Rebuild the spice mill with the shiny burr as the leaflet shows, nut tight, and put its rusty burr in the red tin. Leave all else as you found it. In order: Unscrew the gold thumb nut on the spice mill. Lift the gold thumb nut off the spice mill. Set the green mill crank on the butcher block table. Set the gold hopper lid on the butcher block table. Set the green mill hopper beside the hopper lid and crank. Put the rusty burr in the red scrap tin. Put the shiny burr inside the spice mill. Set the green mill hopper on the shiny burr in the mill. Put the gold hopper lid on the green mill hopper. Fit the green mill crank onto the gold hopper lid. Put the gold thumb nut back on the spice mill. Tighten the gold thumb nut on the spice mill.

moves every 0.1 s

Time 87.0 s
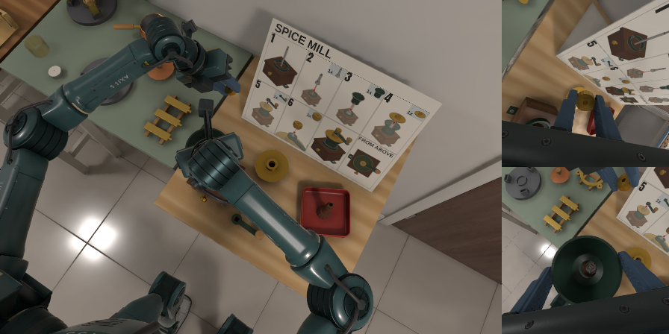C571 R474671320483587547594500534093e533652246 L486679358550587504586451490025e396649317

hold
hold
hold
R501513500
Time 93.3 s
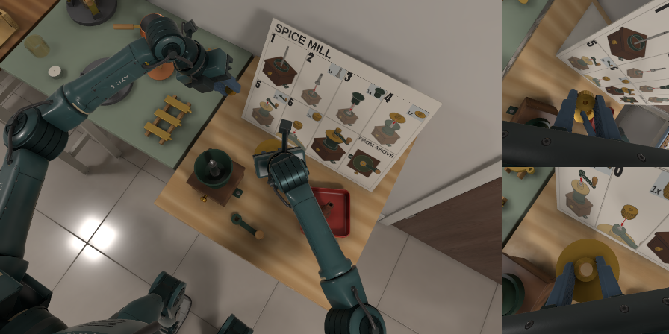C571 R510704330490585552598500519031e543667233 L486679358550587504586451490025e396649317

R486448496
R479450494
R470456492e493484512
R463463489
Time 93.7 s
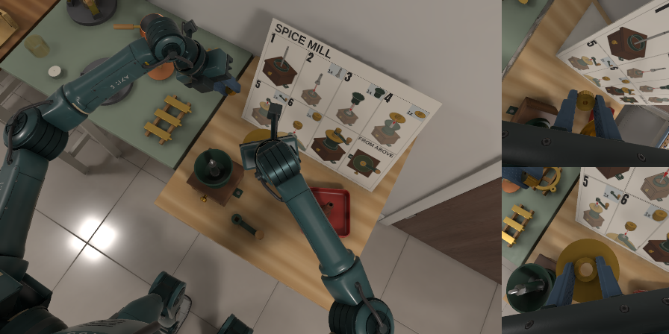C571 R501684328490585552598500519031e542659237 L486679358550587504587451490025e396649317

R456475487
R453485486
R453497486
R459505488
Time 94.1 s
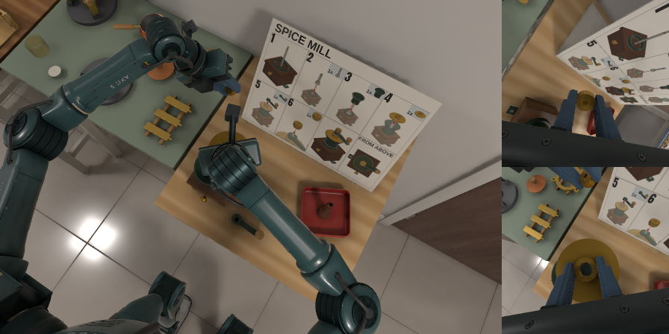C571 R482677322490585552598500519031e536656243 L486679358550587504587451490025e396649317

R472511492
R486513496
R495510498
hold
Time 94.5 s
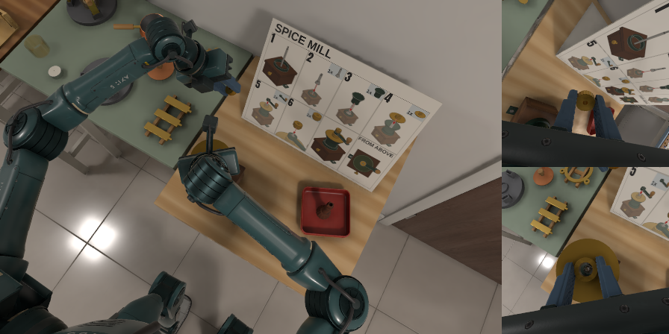C571 R474681320490585551598500520031e533658245 L486679358550587504586451490025e396649317

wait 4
R501499500
hold
hold
hold
R500506500
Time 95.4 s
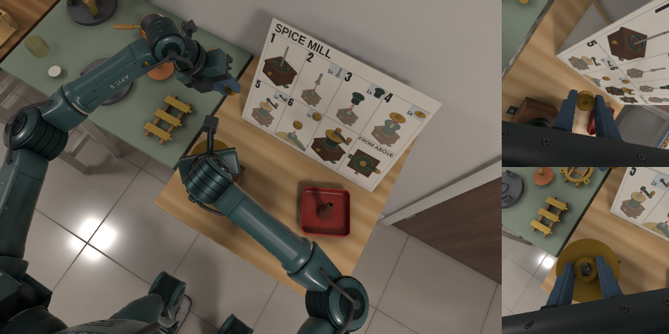C571 R474681320490585551598500520031e533658245 L486679358550587504586451490025e396649317

R500511500
R499514500
R499513500
R499511500
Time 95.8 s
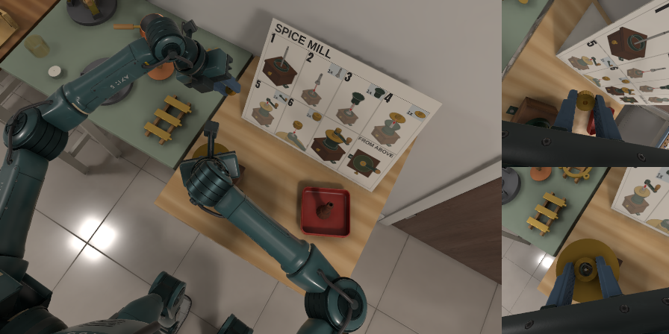C571 R474687320490585551598500520031e533661244 L486679358550587504586451490025e396649317

R500509500
R500509499
R500508499
R500505500
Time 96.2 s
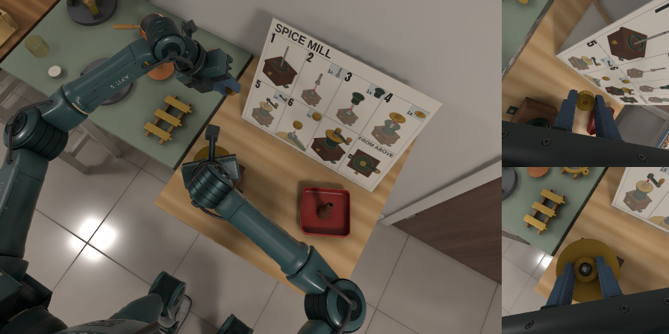C571 R474691320490585551598500520031e533663243 L486679358550587504586451490025e396649317

hold
hold
hold
R500503499
R500508499
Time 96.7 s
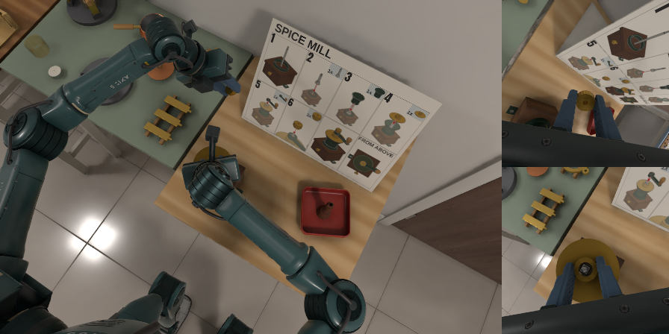C571 R474692320490585551598500520031e533664243 L486679358550587504586451490025e396649317

R500511500
R500510500
R500506500
hold
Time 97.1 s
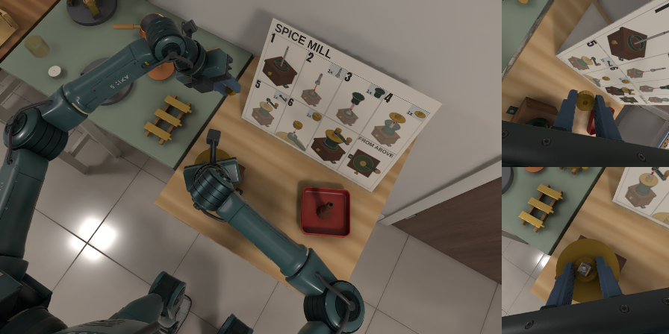C571 R474696320490585551598500520031e533666242 L486679358550587504586451490025e396649317

hold
R500500500500500500519
hold
hold
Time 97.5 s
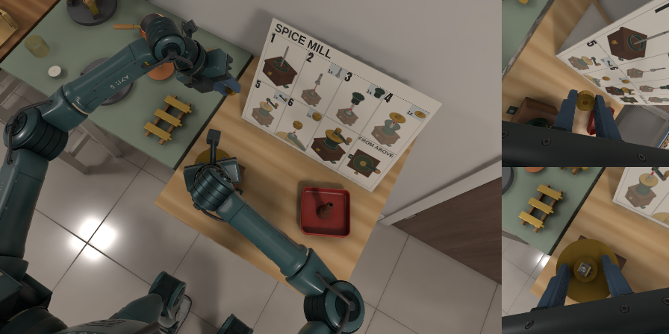C571 R474696320490585551598500520050e533666242 L486679358550587504586451490025e396649317

hold
R500495500
R500484500
R501473497500498500500
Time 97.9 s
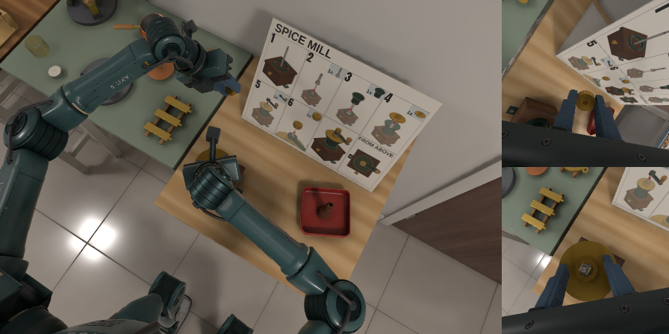C571 R474691320490585552598500520050e534664243 L486679358550587504586451490025e396649317

R503466492500495500500
R509469482499492500496
R515480471499490499500
R519497463499489499500
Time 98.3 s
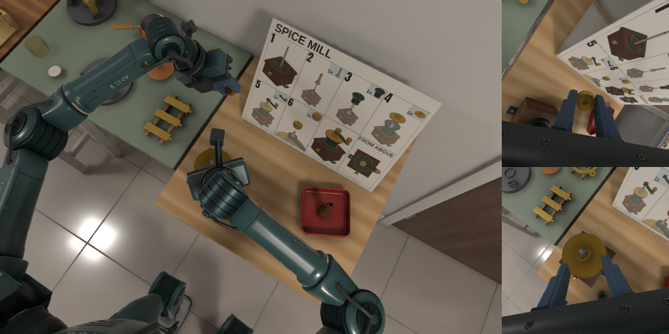C571 R479680311484585550595499532046e540659239 L486679358550587504586451490025e396649317

R520514460498487500500
R517528465498486500500
R513540472498487499500
R508549479498488499500
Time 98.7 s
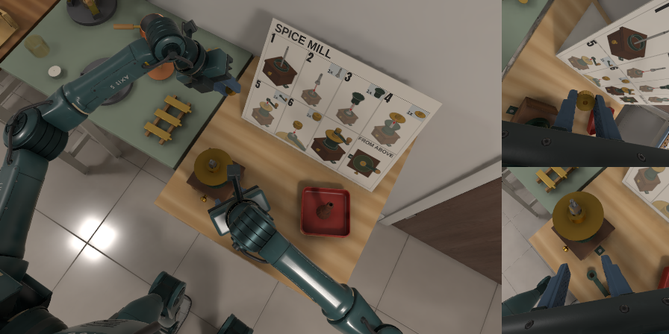C571 R486693297476587544587499549046e551666225 L486679358550587504586451490025e396649317

R506552486499490500500
R504550491499491500500
R502546495499493500500
R500538497500494500500
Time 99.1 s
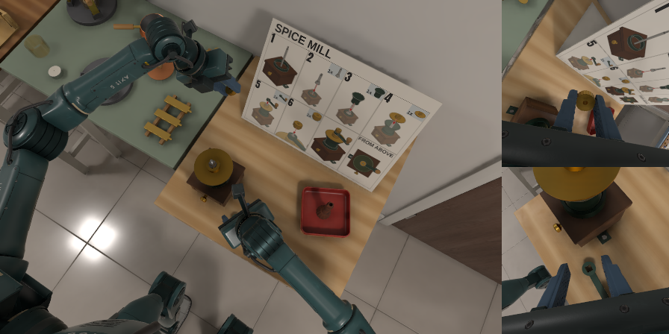C571 R487714294471587539580500559046e552675217 L486679358550587504586451490025e396649317

R500528498500496500500
R500517499
hold
R500501500
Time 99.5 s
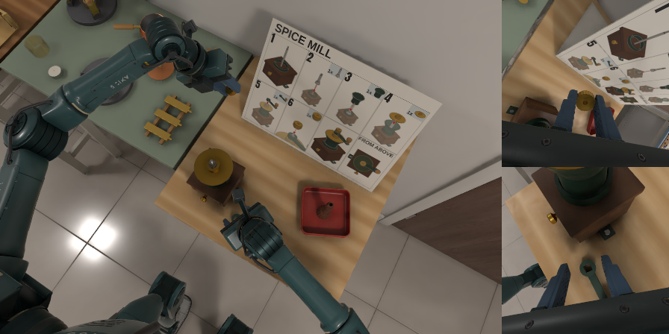C571 R487720293470587539579500562046e551678215 L486679358550587504586451490025e396649317

hold
hold
R500508500
R500517500
R500521500
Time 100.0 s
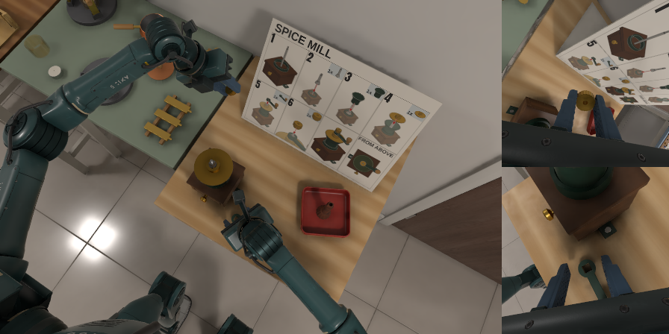C571 R487725293470587539579500561046e551680214 L486679358550587504586451490025e396649317

R500519500
R500512500
R500505500
hold
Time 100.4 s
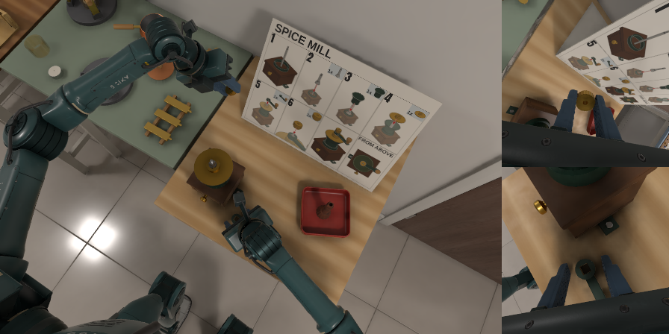C571 R487729293470587539579500561046e550682213 L486679358550587504586451490025e396649317

R500500500500500500471
hold
hold
hold
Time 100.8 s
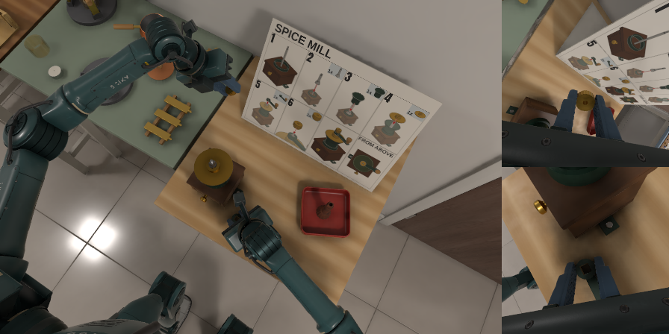C571 R487729293470587539579500561027e550682213 L486679358550587504586451490025e396649317

hold
hold
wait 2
R500485500
R500470500
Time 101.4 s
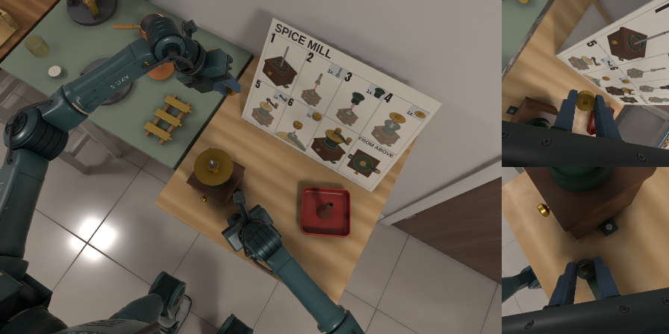C571 R487725293470587539579500561026e550681213 L486679358550587504586451490025e396649317

R500458500499499499500
R499453501499498499500
R498450504500498500500
R497451505500498500500
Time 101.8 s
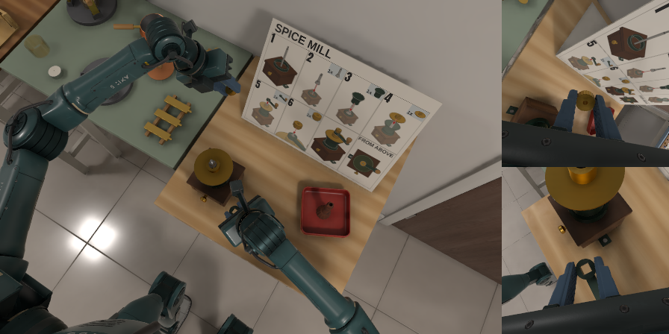C571 R487708294470587538578500563026e552673218 L486679358550587504586451490025e396649317

R495451508500498500500
R493452513500497500500
R490455519500497500500
R487460525500497500500
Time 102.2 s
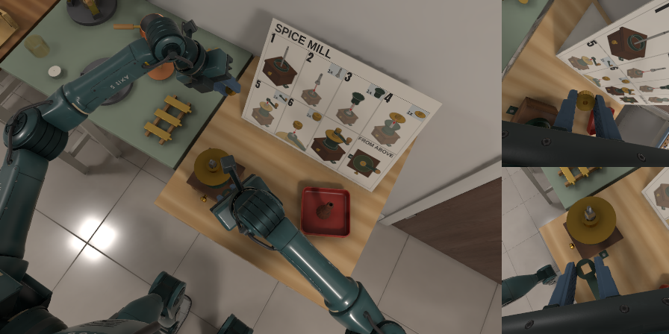C571 R483685301468587536575500566026e550663227 L486679358550587504587451490025e396649317

R484470532500497500500
R481481538500497500500
R482494537500497500500
R485505531
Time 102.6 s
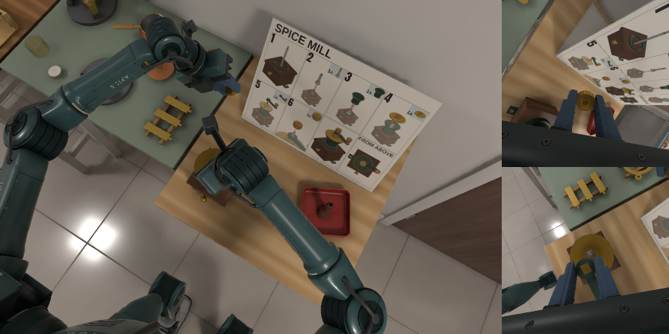C571 R476679314466588534572501569026e539656241 L486679358550587504587451490025e396649317

R491512520501499500500
R495514510501499500500
R499511503
hold
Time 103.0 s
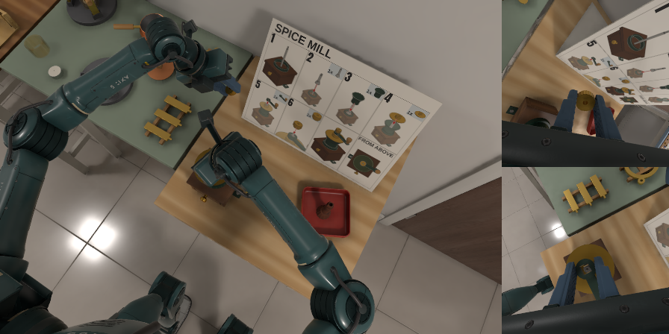C571 R473684320465587534571500570026e535657243 L486679358550587504586451490025e396649317

hold
hold
R500508499
R500516499
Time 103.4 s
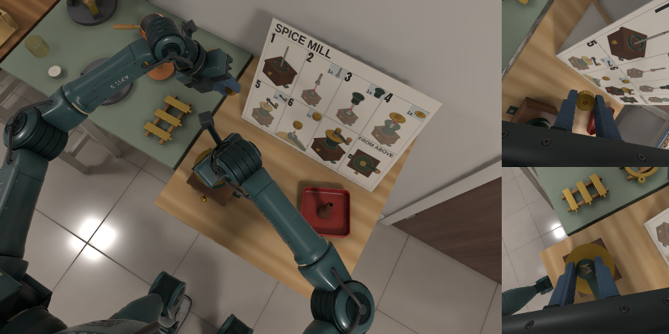C571 R473686319466587534571500570026e535658243 L486679358550587504586451490025e396649317

R500515499
R500509500
R500504500
hold
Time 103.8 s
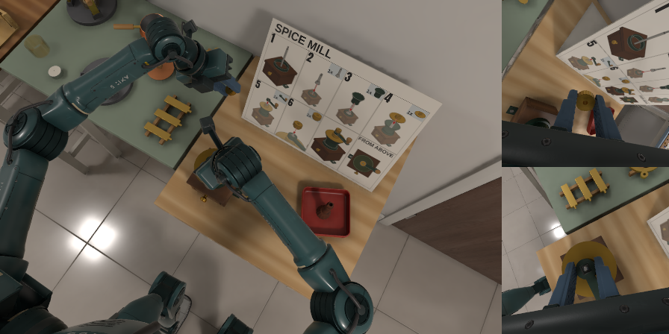C571 R473689319466587535571500570026e536661242 L486679358550587504586451490025e396649317

hold
hold
R500503500
R500507500
R500506500
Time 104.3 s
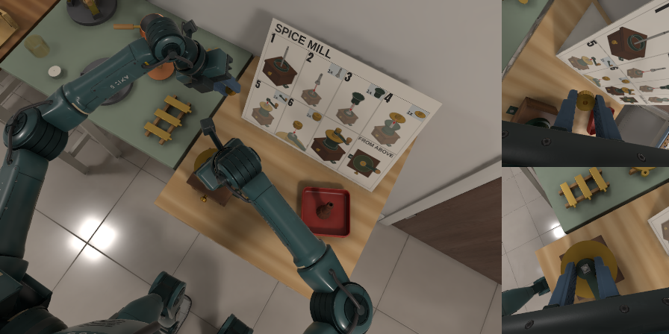C571 R474691319466587535571500570026e536661242 L486679358550587504586451490025e396649317

hold
hold
R499502499500500500519
hold
hold
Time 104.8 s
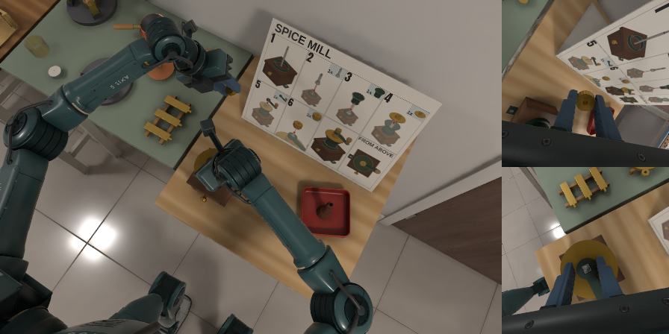C571 R473692319466587535571500570032e536662242 L486679358550587504586451490025e396649317

hold
R500499500
hold
R500494501500501500500
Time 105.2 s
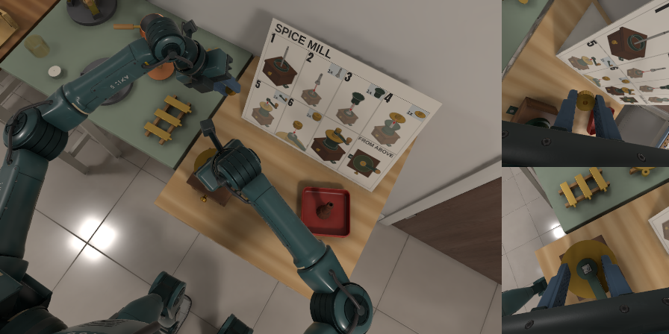C571 R473692319466587535571500570045e536662242 L486679358550587504586451490025e396649317

R500486501500503500500
R503474498500505500500
R508464493500508500500
R516465485500510500540 L498500492500500502500
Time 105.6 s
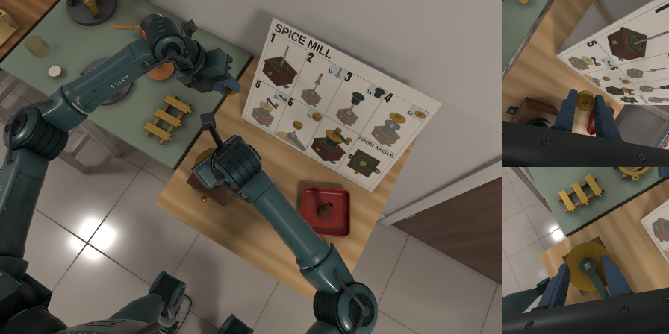C571 R475682318468587537576500565045e537657242 L486679358550587504586451490025e396649317

R526473475500511500540 L494501479499500507500
R533484467500510500540 L490501464499500512500
R536493463500509500540 L487501451499500516500
R537500461500509500540 L485501445498500518500
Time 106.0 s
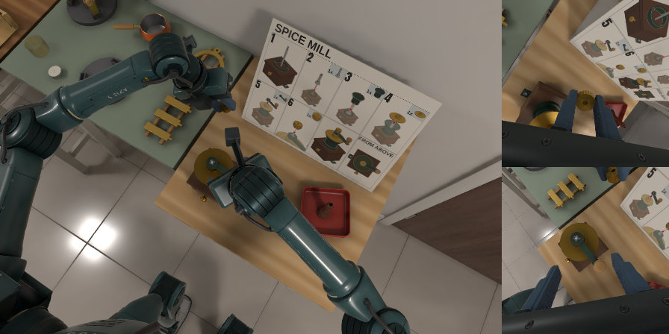C571 R488673306474587542585500553078e549654232 L482679344536593503593464491025e394647317

R538502461500509500532 L483501443498500518500
R537502463500508500500 L484505447498500518500
R533503466500507500500 L486509454498500517500
R527503472499506500500 L490512467498500515500
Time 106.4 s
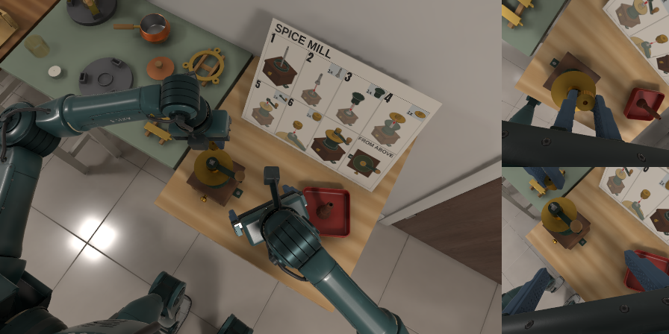C571 R503674290480586546591499542110e560656214 L476681322512599502599488492025e396644317

R520502480499504500500 L494513482498500512500
R512501488499502500500 L497510493499500507500
R505501495
hold
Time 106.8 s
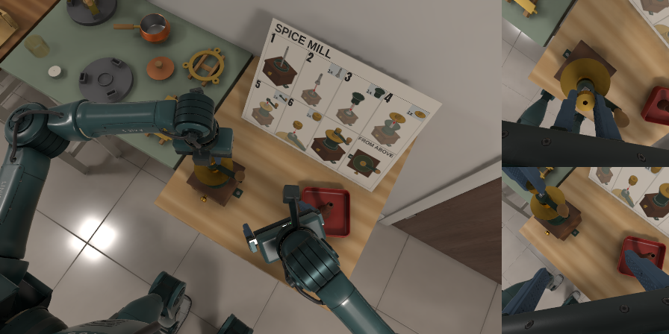C571 R509674284481587546592500538110e563656206 L474685317500600500600500492025e400645317

R500500500500500500500
hold
hold
L500502501
L500504501
